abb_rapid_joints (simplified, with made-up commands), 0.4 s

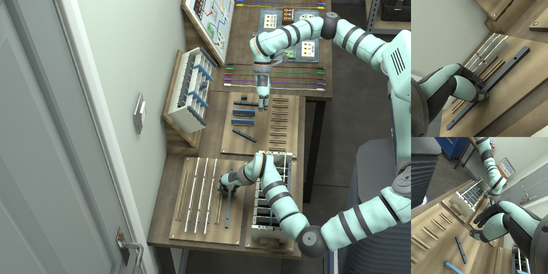R joints 77 66 -50 95 140 -88 -21, 519 -171 172, 0 0 -100, -1 100 0, 14, tips 12 26 104, 18 53 106, 3 53 105. L joints 66 35 -54 91 54 -90 91, 614 84 14, 6 0 -100, -100 0 -6, 6, tips 13 -28 105, 18 -47 105, 3 -47 104. Torso joints 182. Base. Camera 462 1104 1523, 13 -63 -76, -99 -14 -6
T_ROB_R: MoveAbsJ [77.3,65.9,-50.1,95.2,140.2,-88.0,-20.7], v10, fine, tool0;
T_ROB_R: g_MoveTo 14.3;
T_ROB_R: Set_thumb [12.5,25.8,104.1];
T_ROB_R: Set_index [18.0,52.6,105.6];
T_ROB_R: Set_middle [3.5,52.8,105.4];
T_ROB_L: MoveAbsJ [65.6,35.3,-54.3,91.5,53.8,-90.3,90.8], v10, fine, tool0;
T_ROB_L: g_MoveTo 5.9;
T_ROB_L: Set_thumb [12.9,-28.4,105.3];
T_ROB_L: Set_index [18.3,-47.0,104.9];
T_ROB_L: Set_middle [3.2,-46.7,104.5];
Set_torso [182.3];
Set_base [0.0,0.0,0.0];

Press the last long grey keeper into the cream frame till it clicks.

T_ROB_R: MoveAbsJ [77.3,66.0,-50.0,95.4,140.2,-88.0,-20.7], v10, fine, tool0;
T_ROB_R: Set_thumb [12.4,25.3,104.1];
T_ROB_R: Set_middle [3.2,53.1,105.5];
T_ROB_L: MoveAbsJ [67.1,36.3,-52.7,94.0,57.4,-94.5,91.9], v80, fine, tool0;
T_ROB_L: g_MoveTo 0.0;
T_ROB_L: Set_thumb [13.4,-32.8,104.2];
T_ROB_L: Set_index [17.3,-44.0,104.9];
T_ROB_L: Set_middle [2.7,-48.0,104.4];
